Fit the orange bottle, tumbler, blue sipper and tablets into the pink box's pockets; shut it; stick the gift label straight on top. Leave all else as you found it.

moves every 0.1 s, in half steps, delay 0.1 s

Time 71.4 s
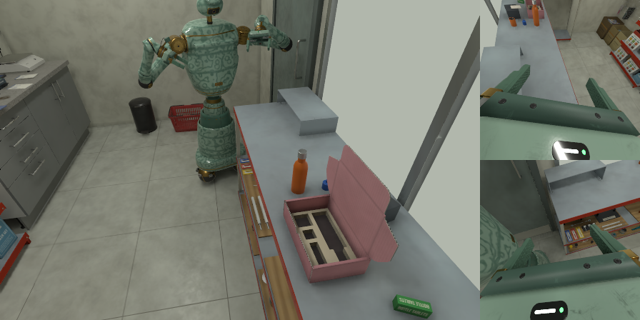C536 R413610647585552497501492400110e335641675 L518591649486549414402508520110e571605735

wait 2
B501498501
B503495503
R498500499 L498500499 B504493504
B505490505
B507488506
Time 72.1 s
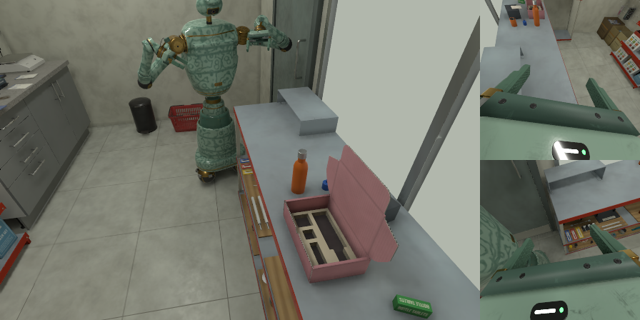C536 R412610645585552498502492400110e335641672 L518591648487549414402508520110e570605735

B508486507
B509484508
B510481510
B512479511
B513477512
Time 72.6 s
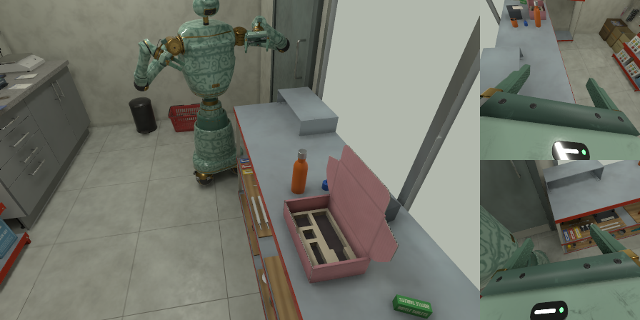C536 R410609637585552500505492400110e332641662 L515591643489549413402508517110e565605731

B514475513
B516473514
B517470516
B518468517
B519467517
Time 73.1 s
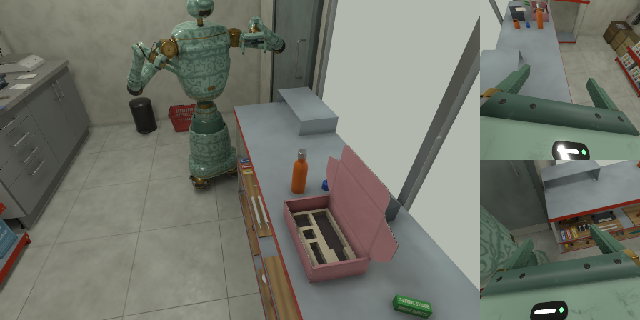C536 R407609622585552505510492401110e327641643 L511591633494549413401508512110e557605724

B520465518
B521463520
B523461521
B523459521
B524458522
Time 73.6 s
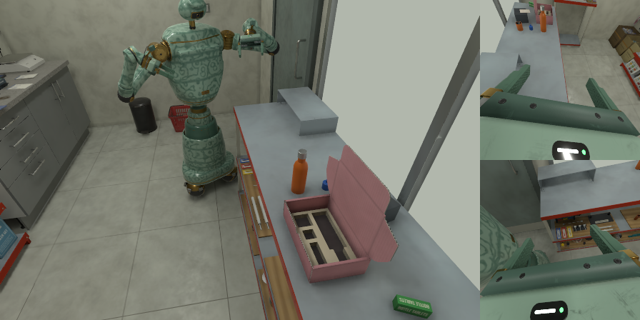C536 R403609601585552511518492402110e323641616 L507591620500549413400508504110e546605714

B526456523
B526454524
B527453524
B528452525
B529451526
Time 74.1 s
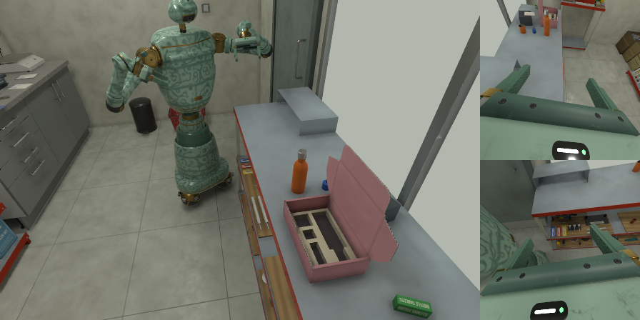C536 R401610575583552518526492404110e319641583 L503591603508549413400508496110e533605700

B530449527
B530448527
B531447528
B531447528
B532446529
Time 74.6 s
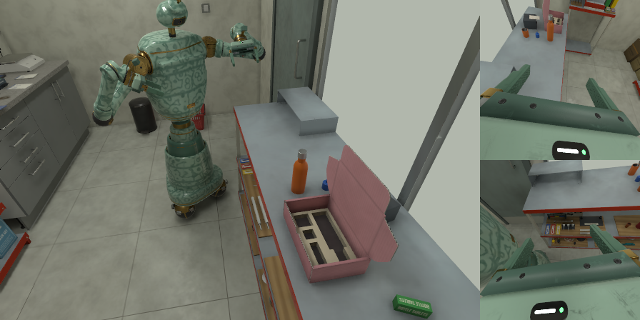C536 R402610545581552527536492407110e320641544 L500591583517549414401508485110e520605683

B533445529
B533443530
B533443530
B533443530
B534442530
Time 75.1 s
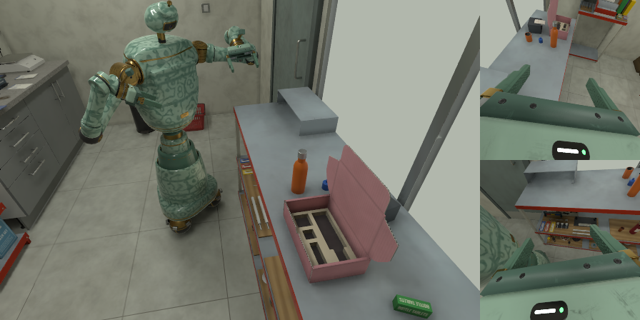C536 R406610512577552536546492412110e325641502 L499591561527549417404508474110e508605663

B534442531
B534442531
B534441531
B535441531
B535442530
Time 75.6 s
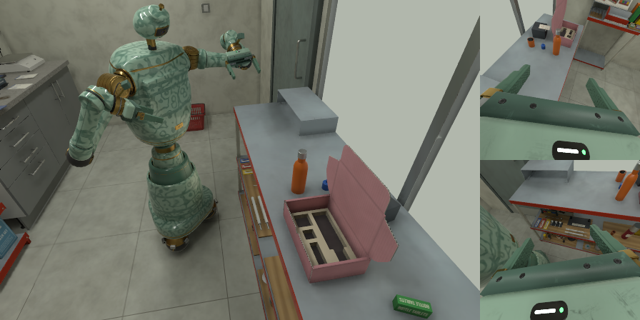C536 R415609479573552545556492418110e335641459 L501591539536549421407508463110e497605640

B534442530
B534442531
B534442531
B534442530
B533443530
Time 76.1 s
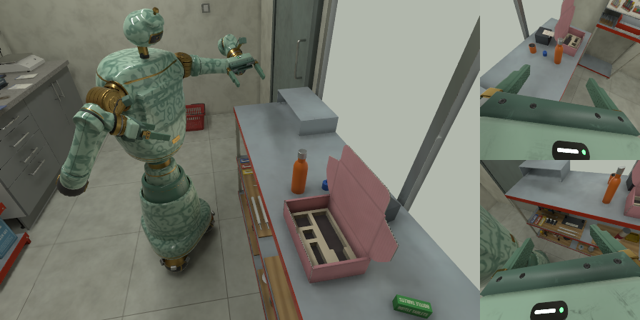C536 R427609447567552553566492425110e350641418 L506591516545549425413508452110e490605617

B533444530
B533444529
B532445529
B532446529
B531447528
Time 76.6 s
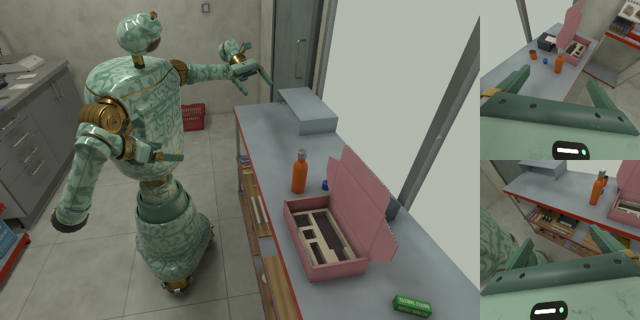C536 R442610417560552560574492433110e369641380 L513591495553549431418508443110e486605594

B530448527
B530449527
B529450526
B528451526
B528453525
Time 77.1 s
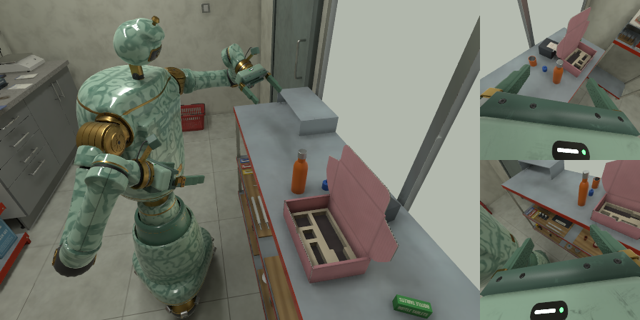C536 R459610392554552566580492441110e390641347 L521591477560549437425508434110e484605572

B527454524
B526455523
B525457523
B523459522
B522460521
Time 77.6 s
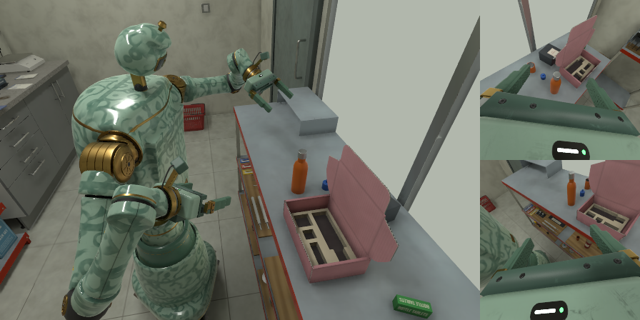C536 R476610371547552571586492449110e412641320 L530591461566549443431508428110e484605553

B522462519
B521464518
B520466518
B518468517
B517470516
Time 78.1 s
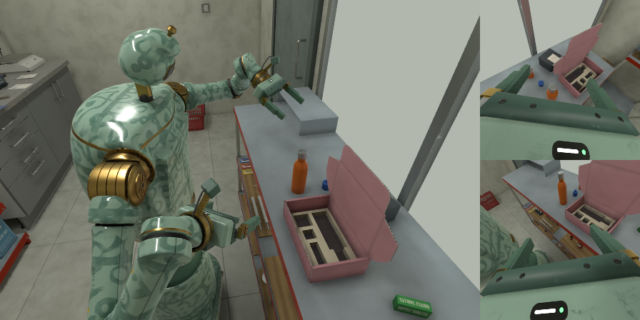C536 R492610355542552574589492455110e431641300 L538591450570549448437508423110e486605537

B516472515
B515474514
B514476512
B512478511
B511481510
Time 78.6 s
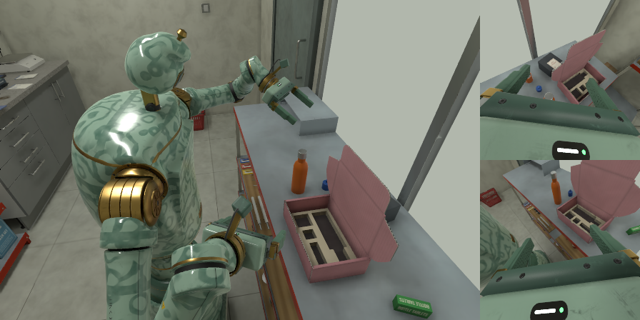C536 R504610345538552577591492460110e446641286 L545591441573549452441508419110e488605526

B509483509
B508485508
B507487507
B506489505
B505492504
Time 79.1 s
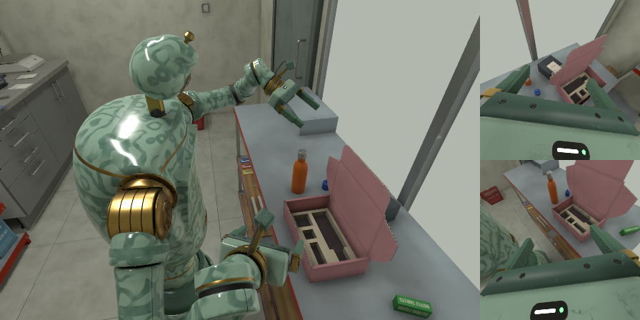C536 R511610339535552578593492463110e455641278 L549591437574549454444508418110e489605519

B503495503
B502497502
hold
hold
hold
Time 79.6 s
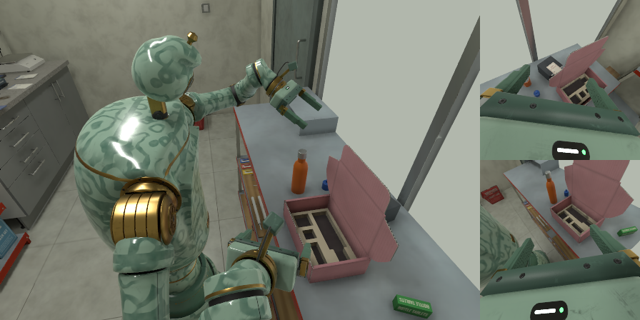C536 R513610337534552578593492464110e458641275 L550591435575549455445508417110e490605517

hold
L500498500
L503498499497498498500
L509496501492496498500
L513492501487494495500
L519488504482492492500
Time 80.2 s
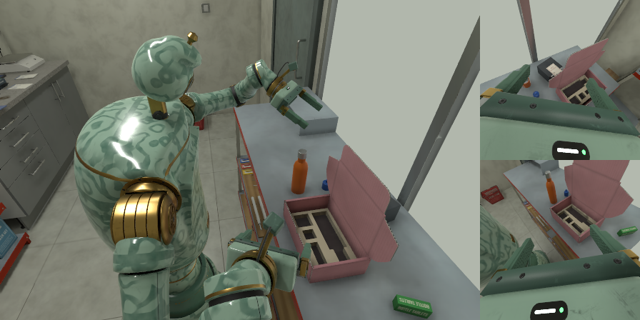C536 R513610337534552578593492464110e458641276 L551590435576547455446506416110e490606517

L522484506477488491500
L525482508474486489500
L529480510469486486500
L530476515466486483500e485538498
L529474522464486479500e480540498
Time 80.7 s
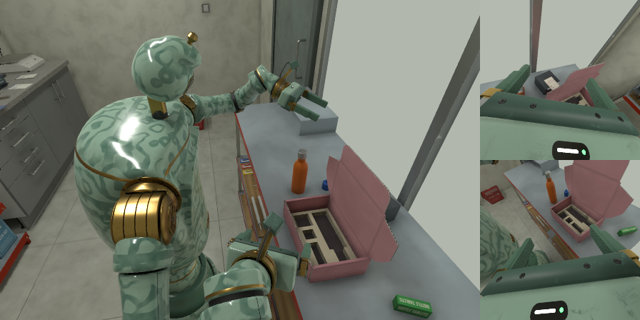C536 R513610337534552578593492464110e458641276 L558586437584529455455491411110e488613516

L526474527462486478500e479546497
L522474534463486476500e475550495
L519474539463486472500e471552495
L510476543465488468500e466554494
L500480544470490468500e461554491
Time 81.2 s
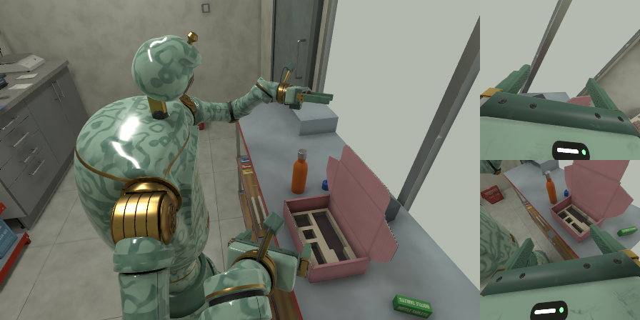C536 R513610337534552578593492464110e458641276 L565579445592495461462468413110e482625515

L493486544475492467500e457554491
L483492541481494466500e452554491
L474502536487496467500e449552489
L468512528494500471500e444548488
L464524518502502473500e440544488
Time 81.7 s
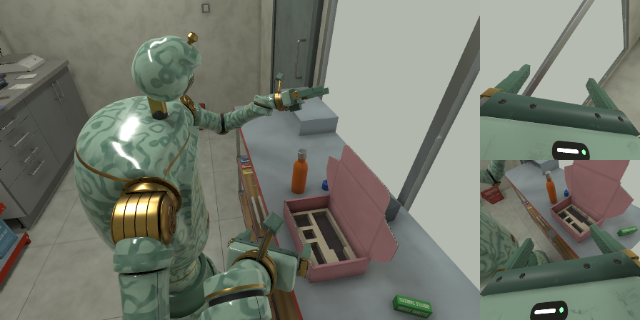C536 R513610337534552578593492464110e458641276 L562576456587460471456462418110e470638514

L460536509509504477500e438540487
L461548500516508484500e435536488
L463562492521510491500e435530488
L463574488525510496500e434524490
L465584484529510503500e434518490
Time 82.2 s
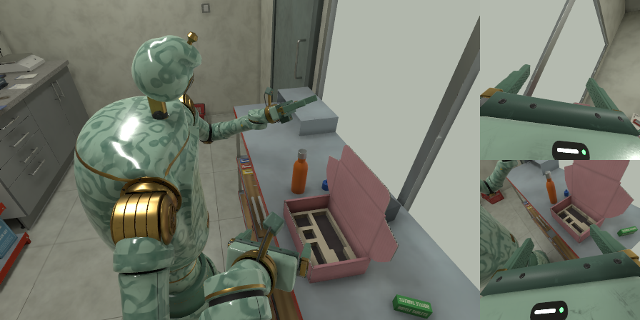C536 R513610337534552578593492464110e458641276 L552587458578450461446479418110e452648511

L470594485529510510500e436512491
L470602487529508517500e440508493
L470606492532508521500e441504494
L471606497530508524500e446498497
L473602503527506525500e451496497
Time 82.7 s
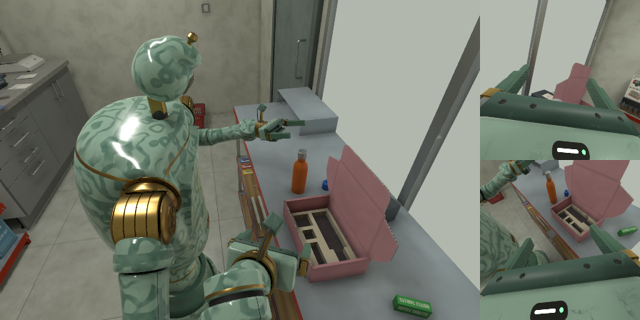C536 R513610337534552578593492464110e458641276 L544613455578472444441496420110e435651508

L473598507526502527500e457494498
L473588510524502526500e461492500
L474578513521502524500e468490500
L476568514516500521500e472492500
L481554512513498517500e478494499
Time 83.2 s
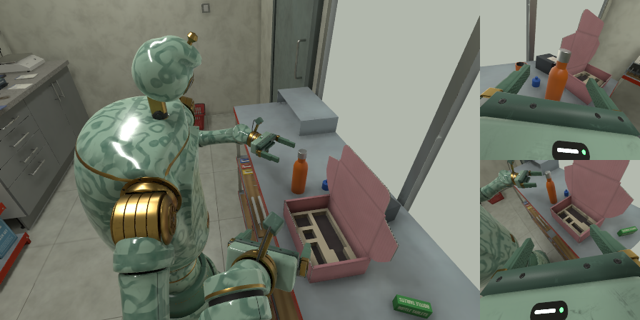C536 R513609337534552578593492464110e458641276 L537639457579504439439500421110e423650507

L485538510511500513500e484494500
L489522507507500508500e490496501
L495512504
hold
hold
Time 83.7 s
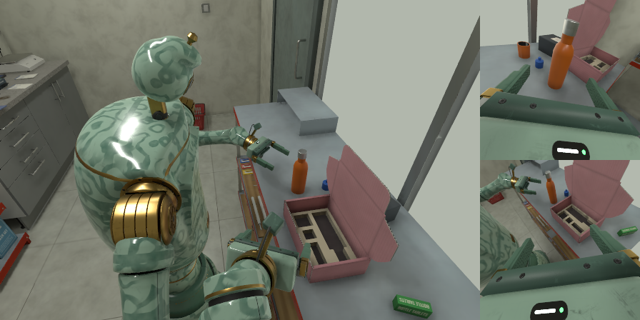C536 R513610337534552578593492464110e458641275 L533649459579517440440500420110e419649507

hold
hold
hold
L517498482500500500480
L537500464503500499500
L547508458
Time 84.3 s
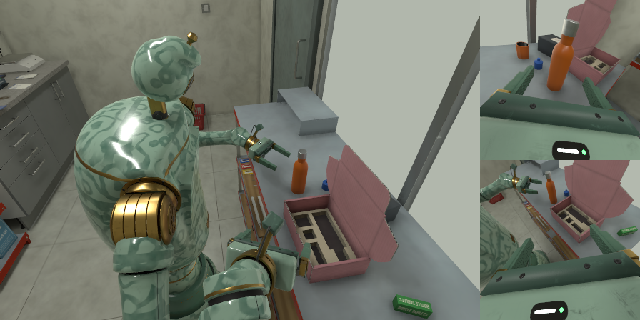C536 R513609337534552578593492464110e459641275 L536649456578517440439500420090e421650506

L549516459
L544518463
L538516471
L530514476
L525512480
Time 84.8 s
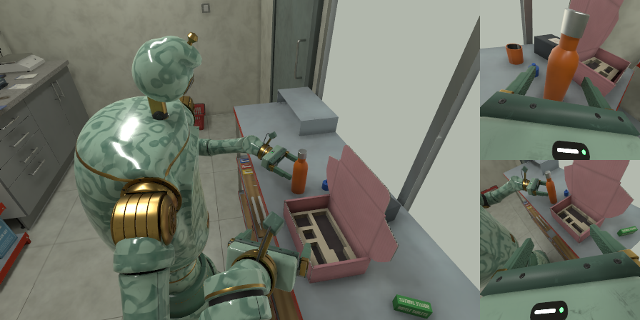C536 R513610337534552578593492464110e459641275 L548653447578517440439501421090e435657501

L514506487
hold
hold
L499500502500500500460
L500500500500500500460
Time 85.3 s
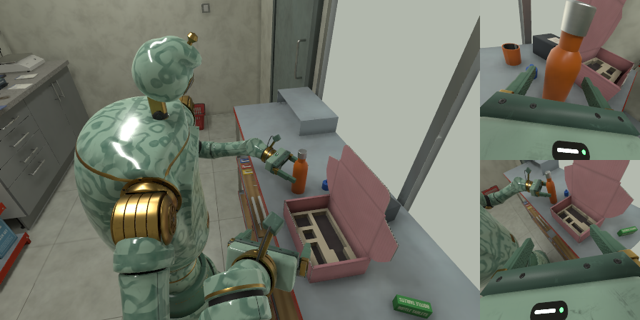C536 R513610337534552578593492464110e459641275 L551654445578517440439501420085e439659498

L500500500500500500460
L500498500500500500490
L500494500500500500490
L500472500500500500490
L499450497502500501500
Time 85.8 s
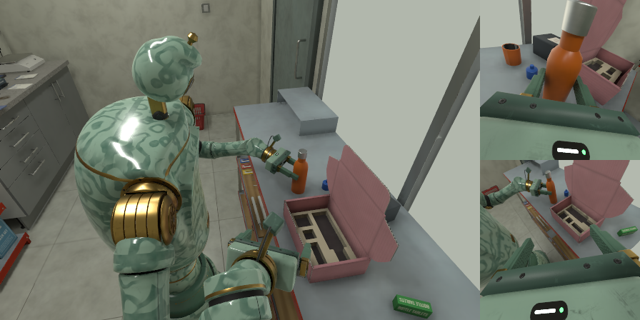C536 R513610337534552578593492464110e458641275 L551653445578517440439501420053e439659498

L500446484510506506500
L502456469521512512500
L502470464526514515500
L501478463528514516500
L501482463528514519500
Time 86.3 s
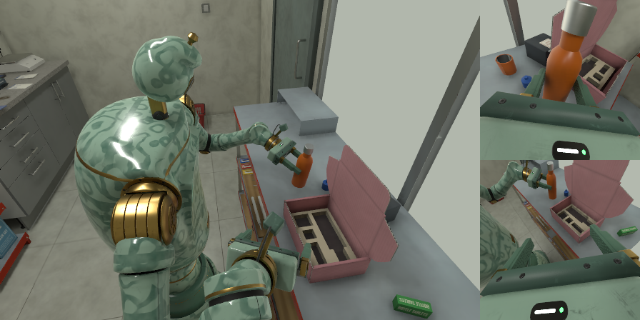C536 R513610337534552578593492464110e459641275 L551642438571534439433507426053e452655503

L500482465528514519500
L498482464527514518500
L498482464528514516500
L500482465528514516500
L499482467527516518500
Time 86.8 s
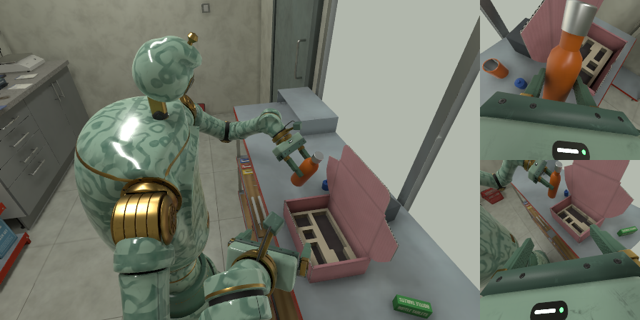C536 R513610337534552578593492464110e459641275 L551638428555562444422513438053e476643506

L499482467527516518500
L500480465529514517500
L498478464529514517500
L497478466527514518500e567422465
L498480468527514518500
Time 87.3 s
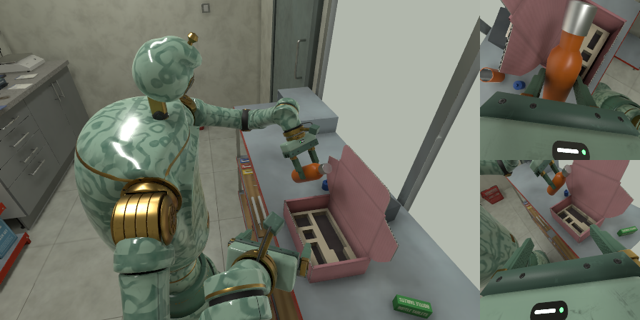C536 R513610337534552578593492464110e459641275 L551634418536583458412514454053e499625498

L500480468528514516500
L502488462529514514500
L506500455531512511500
L511514449534510506500e537436420
L516524445534508501500e532440410
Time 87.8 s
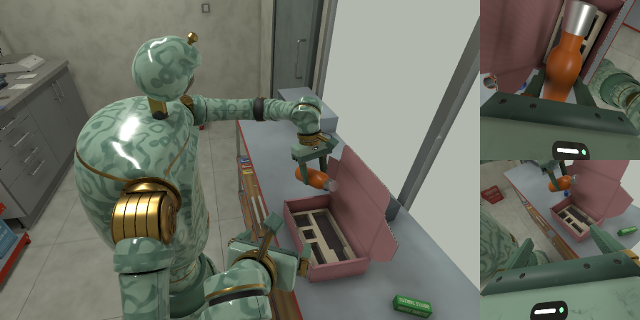C536 R513610337534552578593492464110e458641275 L552632408519596481406512468053e514606483

L518530441534508501500e524444398
L519534439534508501500e516454389
L522536439533510499500
L521540440531510499500
L523554460522506499500
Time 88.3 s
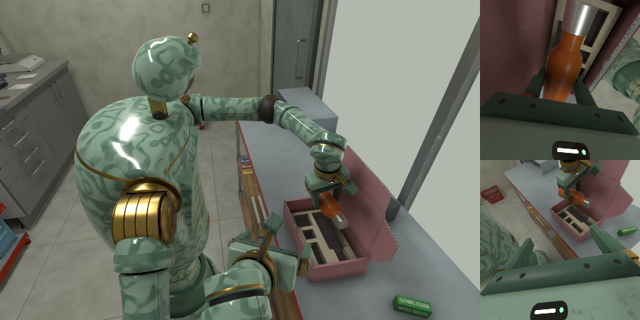C536 R513610337534552578593492464110e458641275 L558642391516598513404519481053e519592454

L524568482513502498500e488524442
L516566496e493528473
L505552499
L498528499
hold
